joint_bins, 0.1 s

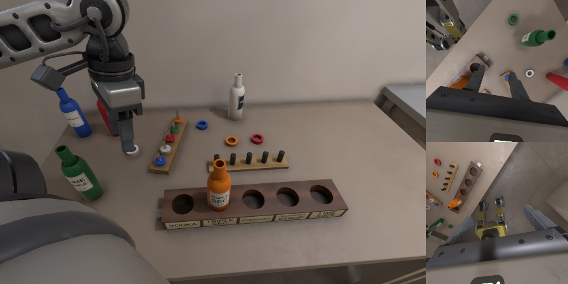R joints 158 26 -125 82 -34 103 -137, 371 -158 1303, 0 0 -100, 0 -100 0, 110. L joints 128 95 -113 135 -76 112 26, 235 359 1028, -18 5 -98, 29 96 -1, 52. Torso joints 424. Base. Head 36 45. Camera 105 48 1300, 57 42 -71, 59 -81 0

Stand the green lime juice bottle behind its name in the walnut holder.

128 128 128 129 128 128 128 255 99 145 161 127 122 127 107 120 128 128 128 128 128 128
